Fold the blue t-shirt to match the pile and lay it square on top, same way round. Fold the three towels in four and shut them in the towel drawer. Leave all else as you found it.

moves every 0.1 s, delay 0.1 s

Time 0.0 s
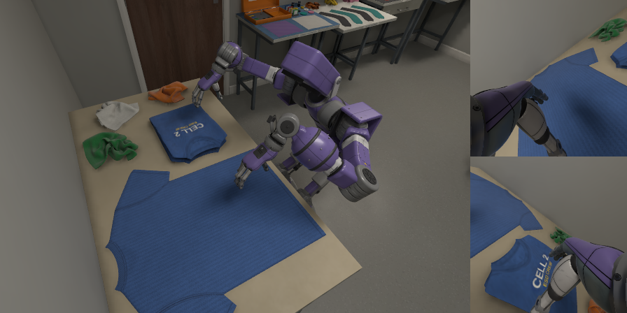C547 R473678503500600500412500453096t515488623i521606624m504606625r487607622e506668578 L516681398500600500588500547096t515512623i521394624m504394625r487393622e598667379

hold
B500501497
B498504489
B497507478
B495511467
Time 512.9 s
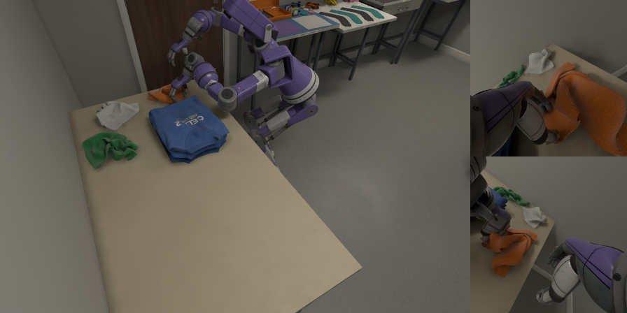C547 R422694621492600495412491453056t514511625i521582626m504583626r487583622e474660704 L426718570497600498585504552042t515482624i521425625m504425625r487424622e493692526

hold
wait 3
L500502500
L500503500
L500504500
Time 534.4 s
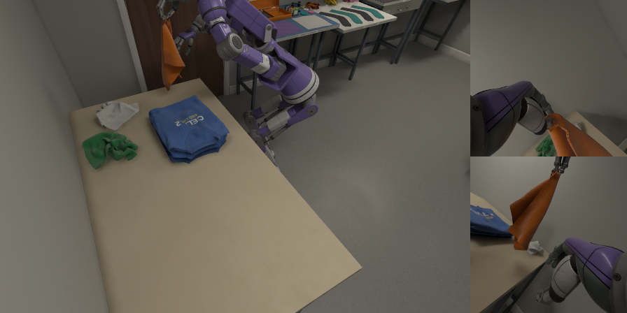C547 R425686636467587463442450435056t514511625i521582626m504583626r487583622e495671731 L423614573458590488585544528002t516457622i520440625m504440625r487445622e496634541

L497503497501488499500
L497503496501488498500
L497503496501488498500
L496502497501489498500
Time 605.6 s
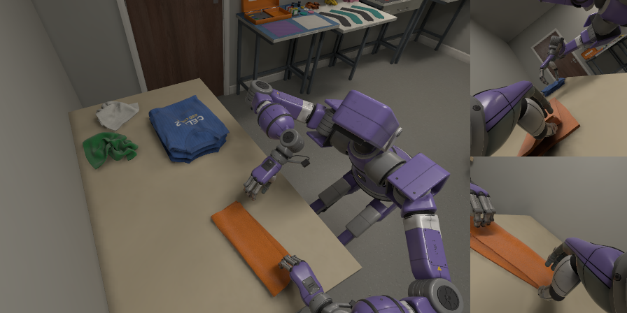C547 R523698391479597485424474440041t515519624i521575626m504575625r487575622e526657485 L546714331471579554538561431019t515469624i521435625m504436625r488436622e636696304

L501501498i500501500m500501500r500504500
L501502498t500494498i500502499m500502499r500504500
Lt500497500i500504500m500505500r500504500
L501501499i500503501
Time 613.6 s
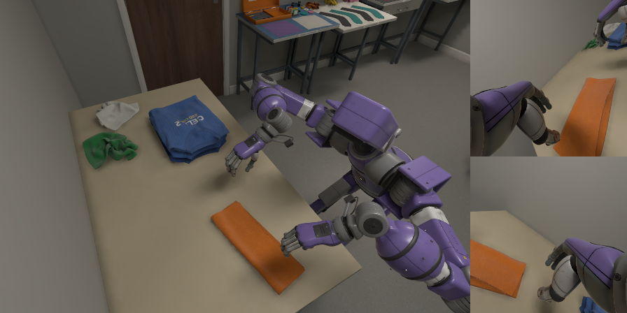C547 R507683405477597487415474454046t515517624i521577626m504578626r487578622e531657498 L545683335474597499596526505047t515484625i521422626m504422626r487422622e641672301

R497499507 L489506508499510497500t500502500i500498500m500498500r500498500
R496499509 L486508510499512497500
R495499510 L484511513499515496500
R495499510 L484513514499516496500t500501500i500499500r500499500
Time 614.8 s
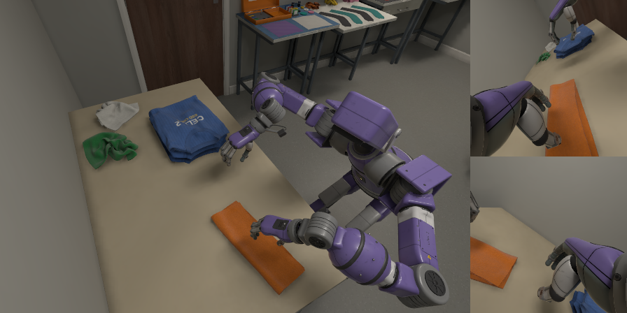C547 R502682417477597487415474454046t515517624i521577626m504578626r487578622e536661508 L528698350491599505585511448057t515489625i521417626m503417626r487416622e616678306

R496500511 L483521517497516497500i500499500m501499500r500499500
R497501511 L486524513497516497500
R497499511 L490525509498515497500
R498499508 L495524505498509498500
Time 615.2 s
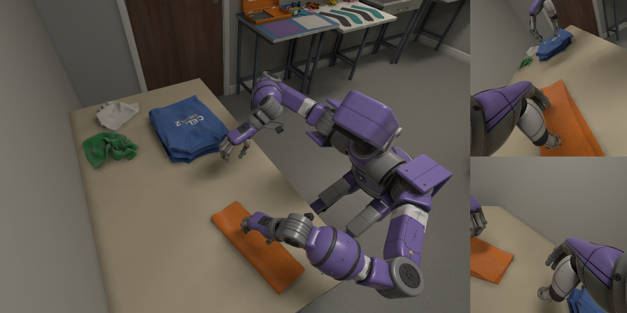C547 R501682422477597487415474454046t515517624i521577626m504578626r487578622e539662512 L522707356497600503570504429059t515490625i521416626m504416626r487415622e605680312

R498499506 L499522502
R499500504 L500517500
R499500503 L500513500
L500507500
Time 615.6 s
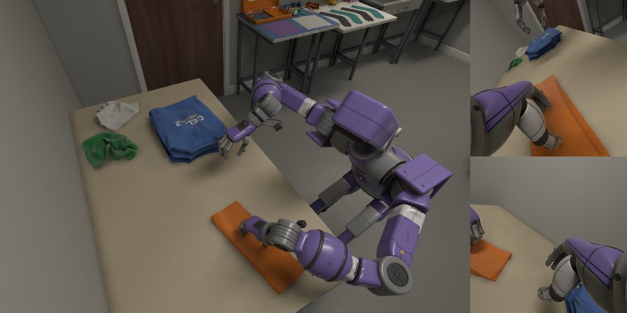C547 R500682424477597487415474454046t515517624i521577626m504578626r487578622e541663514 L520716358499600501564502424059t515490625i521416626m504416626r487415622e602685314

R500500501
hold
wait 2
L500501500
L500503500
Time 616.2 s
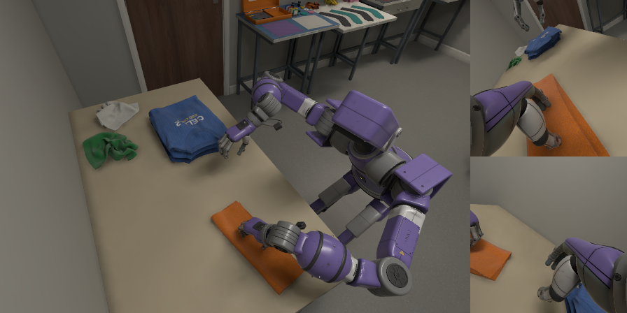C547 R500682425477597487415474454046t515517624i521577626m504578626r487578622e541663515 L520718358499600501565502424059t515490625i521416626m504416626r487415622e602686314

L500504500
L500504500
L500504500
L500504500t500499500i500502500m499502500r500502500
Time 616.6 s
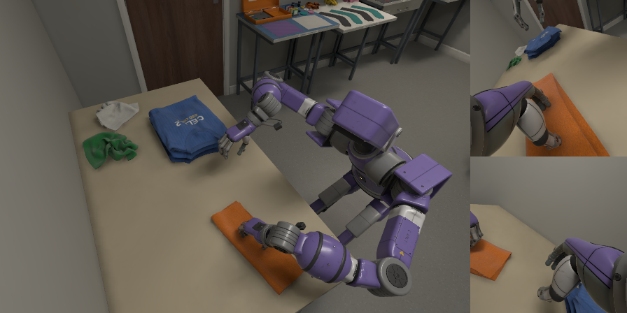C547 R500682425477597487415474454046t515517624i521577626m504578626r487578622e541663515 L520719358499600501565502424059t515490625i521416626m504416626r487415622e603686314

Lt501493500i499504500r500506500
Lt501485498i499508499m500505499
Lt502477497i499512499m500507499r500504500
L500504499t501479497i500512499m500509499r500505500
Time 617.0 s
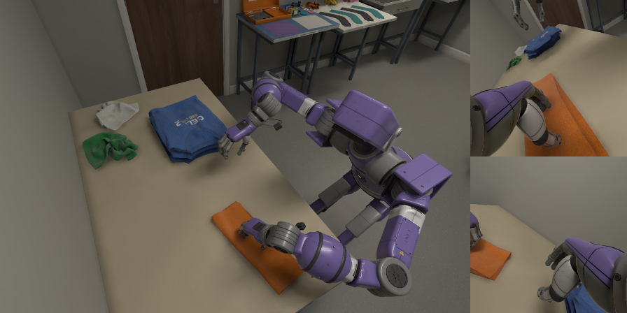C547 R500682425477597487415474454046t515517624i521577626m504578626r487578622e541663515 L520719358499600501565502424052t515486624i521419625m504418625r487420622e603686314

Lt501490498m500507499r500507500
Lt500499500i500506500m500507500r500509500
Lt499503501i500503500r500508500
L500504500t499504502r500506500
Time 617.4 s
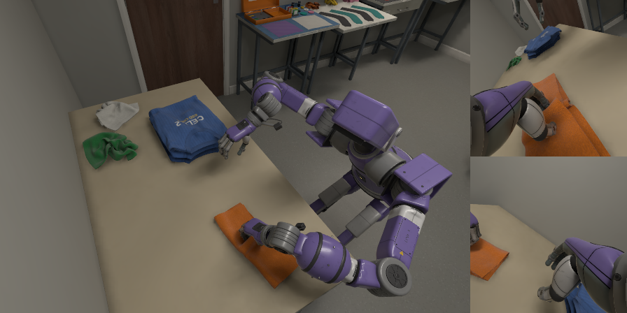C547 R500682425477597487415474454046t515517624i521577626m504578626r487578622e541663515 L520719358499600501565502424024t516468622i521430625m504428624r487428622e603686314

Lt499504501m500502500r500504500
Lt500504501r500503500
L501504499m500502501
Lt500504501
Lt500506501i500498500m500499500r500498500
Lt499510501i500494501m500494500r500491500
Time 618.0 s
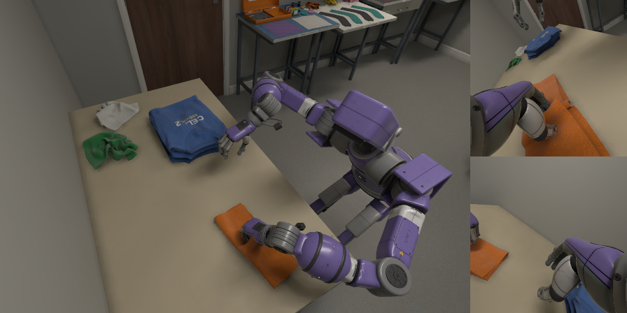C547 R500682425477597487415474454046t515517624i521577626m504578626r487578622e541663515 L520719358498600501565502424025t516471623i521431625m504431625r487435622e603687314

Lt499512501i500491501m500492500r500489500
Lt500512501i501491501m500492501r500490500
Lt500510501i501492500m500494501
Lt500509501i501494500m500495501
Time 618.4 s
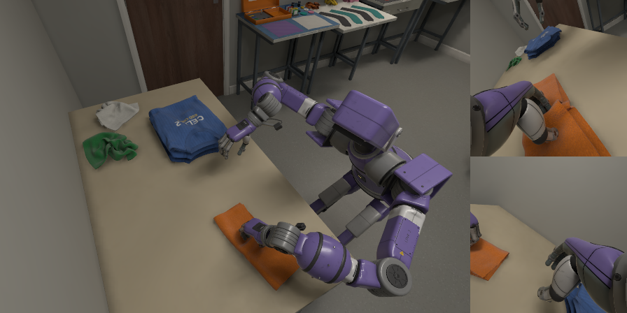C547 R500682425477597487415474454046t515517624i521577626m504578626r487578622e541663515 L520719358498600501565502424040t515480624i521425625m504424625r487424622e603686314

Li500495500
Lt500502500i500501500m500501500r500502500
Lt501491499i500504500r500505500
L500504500t502483497i500509499m500505499
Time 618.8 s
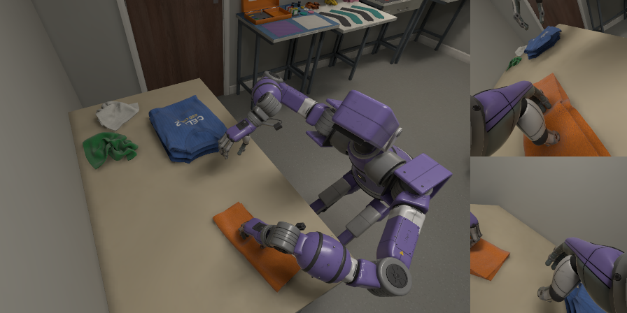C547 R500682425477597487415474454046t515517624i521577626m504578626r487578622e541663515 L520719358498600501565502424048t514484624i521421625m504421625r487422622e603686314

Lt502476495i500512498m500507498
Lt502481496i499511498m500507499r500502500
Li500508499m500505500r500504500
Lt500500501i500503500r500505500
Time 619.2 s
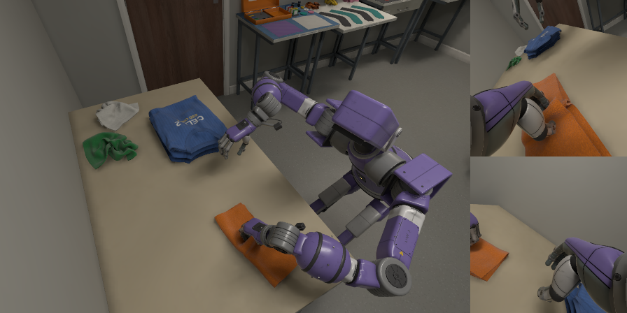C547 R500682425477597487415474454046t515517624i521577626m504578626r487578622e541663515 L520720358499600501565502424019t516463620i521432624m504428624r487427622e603687314

L501503499t499503502i500501501m500502501r500505500
L501504499t499505502i500500501r500504500
Lt499505502r500503500
Lr500503499
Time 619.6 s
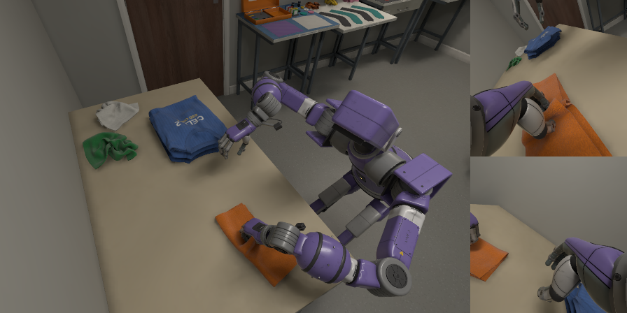C547 R500682425477597487415474454046t515517624i521577626m504578626r487578622e541663515 L520719358498600501565502424017t516463622i521433624m504430624r487432622e603687314

Lt499506501i500499500r500500499
Lt499509502i500497501m500499501r500496500
Lt499511502i500496501m500498501r500494500
Lt500511502i500495501r500495500
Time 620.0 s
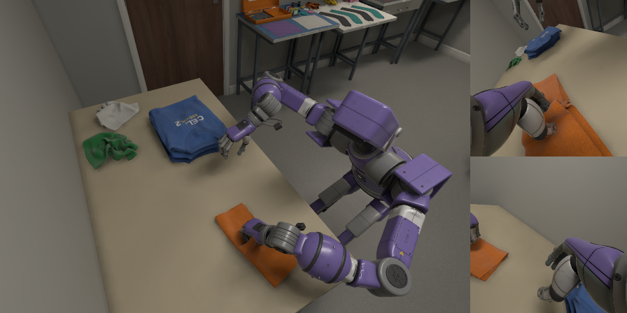C547 R500682425477597487415474454046t515517624i521577626m504578626r487578622e541663515 L520719358498600502565502424023t515469623i521433625m504430625r487432622e603687314

Lt500510501m500498500
Lt500509501i501495501
Lt500508501m500498501
L500504500t500502501i500499500m500501501r500502500
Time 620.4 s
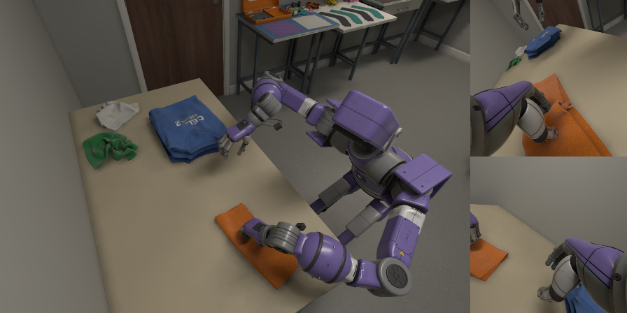C547 R500682425477597487415474454046t515517624i521577626m504578626r487578622e541663515 L520719358498600501565502424032t515477624i521430625m504429625r487428621e603686314

Lt501493499i500504499m500501500r500506500
Lt502485497i500508498m500503499
Lt502479495i500511498m500505499r500504500
Lm500505499r500502500
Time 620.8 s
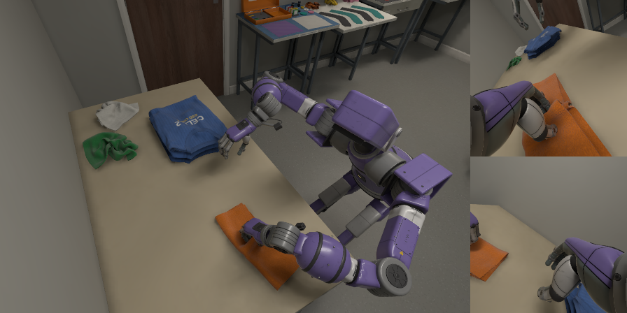C547 R500682425477597487415474454046t515517624i521577626m504578626r487578622e541663515 L520719358499600501565502424021t516469623i521435624m504431624r487434621e603686314

Lt501488496i499508498m500504499r500503500
Li499508498m500504499r500503500
Lt501490497i500509498r500503500
L501504499m500504500
